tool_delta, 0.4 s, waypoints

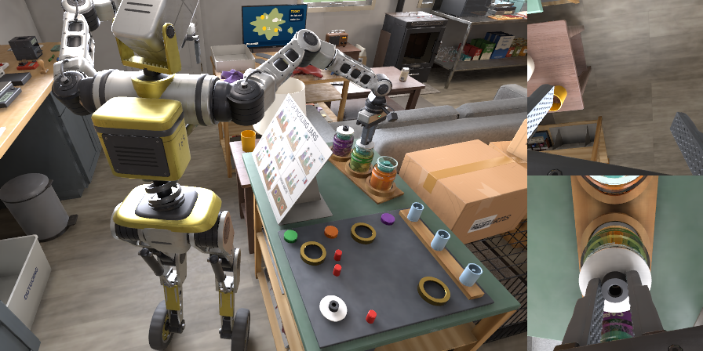R 384 597 972, 0 100 0, -78 0 -62, 22. L -302 374 1177, 0 100 0, -99 0 11, 110. Base. Camera 1530, 0 62 78, 100 -1 0

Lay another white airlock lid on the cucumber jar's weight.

R500500506500500500478 L500500500 B500500500
